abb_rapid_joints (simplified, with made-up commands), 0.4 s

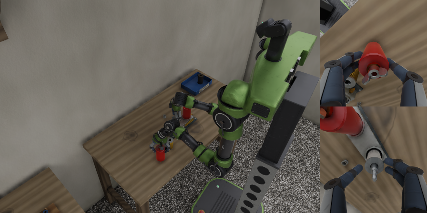R joints -30 11 97 -36 -90 -119, 522 -38 956, 0 0 -100, -80 60 0, 50, tips 0 -34 145, 12 33 146, -12 34 147. L joints -8 -7 110 -30 -76 -132, 465 219 909, 0 0 -100, 77 64 0, 50, tips 0 34 145, 12 -32 146, -12 -33 146. Torso joints 728. Base. Camera -148 1029 2304, 42 -57 -70, -81 -58 -2
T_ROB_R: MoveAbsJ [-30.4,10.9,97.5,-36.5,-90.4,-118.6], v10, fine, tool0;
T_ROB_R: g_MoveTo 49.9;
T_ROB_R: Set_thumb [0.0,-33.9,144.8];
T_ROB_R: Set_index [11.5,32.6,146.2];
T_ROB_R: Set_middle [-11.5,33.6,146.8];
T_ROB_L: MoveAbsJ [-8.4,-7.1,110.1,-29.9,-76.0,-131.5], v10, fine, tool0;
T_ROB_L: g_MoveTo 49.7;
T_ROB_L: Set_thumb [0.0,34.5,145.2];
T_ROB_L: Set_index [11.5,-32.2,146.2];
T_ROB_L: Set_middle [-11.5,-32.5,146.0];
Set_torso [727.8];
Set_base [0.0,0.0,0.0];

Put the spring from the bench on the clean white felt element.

T_ROB_R: MoveAbsJ [-26.4,16.9,100.3,-34.8,-94.7,-127.7], v200, fine, tool0;
T_ROB_R: g_MoveTo 55.9;
T_ROB_R: Set_thumb [0.0,-36.9,145.8];
T_ROB_R: Set_index [11.5,35.6,146.2];
T_ROB_R: Set_middle [-11.5,36.7,146.8];
T_ROB_L: MoveAbsJ [-8.4,-7.0,110.1,-29.9,-76.1,-131.5], v10, fine, tool0;
T_ROB_L: g_MoveTo 35.0;
T_ROB_L: Set_thumb [0.0,13.7,140.6];
T_ROB_L: Set_index [11.5,-15.2,142.2];
T_ROB_L: Set_middle [-11.5,-14.2,141.3];
